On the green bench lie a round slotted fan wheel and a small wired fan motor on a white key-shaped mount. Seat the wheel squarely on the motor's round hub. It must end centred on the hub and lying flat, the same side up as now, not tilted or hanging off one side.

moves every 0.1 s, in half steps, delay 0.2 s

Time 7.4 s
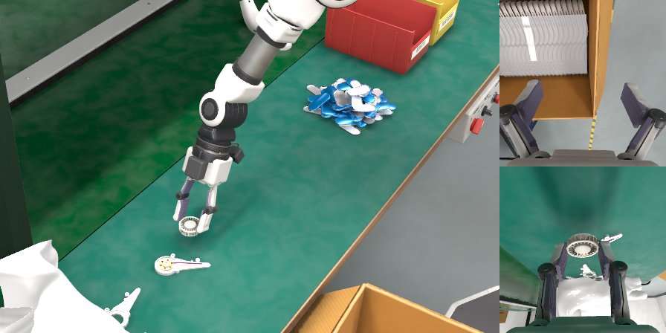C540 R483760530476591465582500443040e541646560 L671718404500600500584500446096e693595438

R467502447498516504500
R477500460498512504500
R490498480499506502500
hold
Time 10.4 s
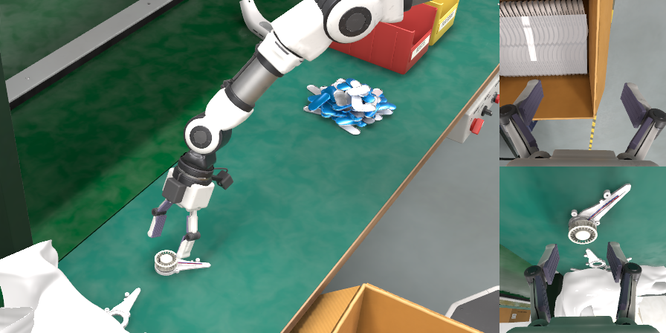C540 R475758516471590469573500432062e545654547 L671718404500600500584500446096e693595438

R510444507
R506462505
hold
hold
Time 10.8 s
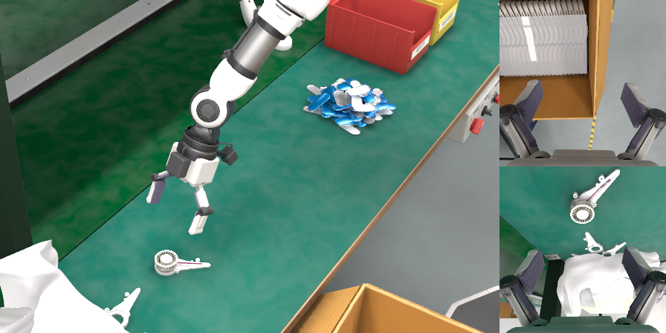C540 R477746517470590469573501432096e543638553 L671718404500600500584500446096e693595438

hold
R504496502
hold
hold
hold
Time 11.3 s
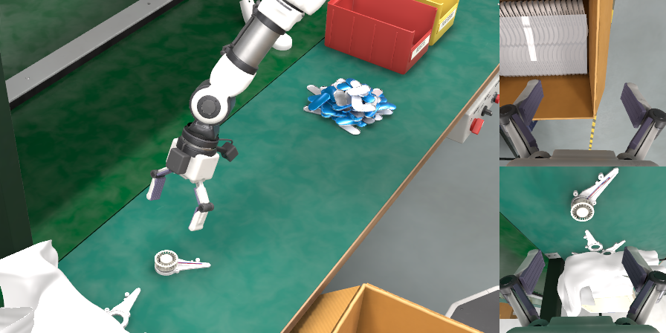C540 R477745518471591470573501432096e543636554 L671718404500600500584500446096e693595438

hold
hold
hold
hold
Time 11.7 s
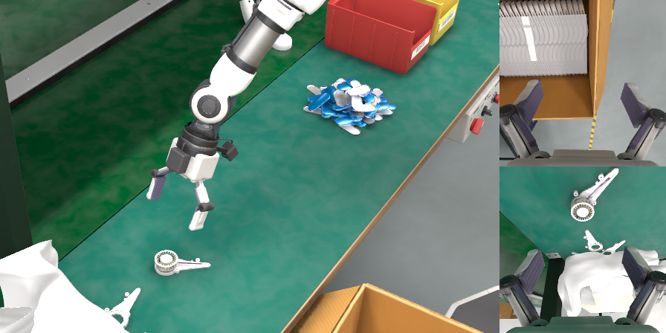C540 R477745518471591470573501432096e542636554 L671718404500600500584500446096e693595438

hold
hold
hold
hold
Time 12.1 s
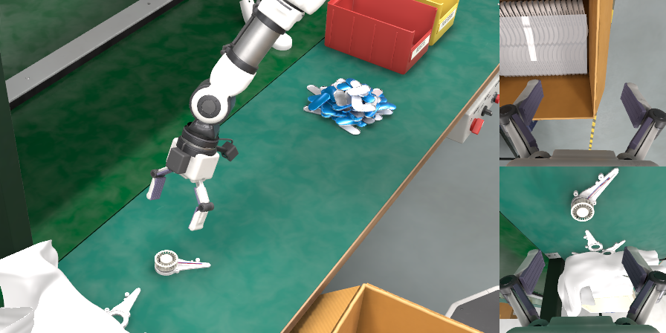C540 R477745518471591470573501432096e542636554 L671718404500600500584500446096e693595438

done
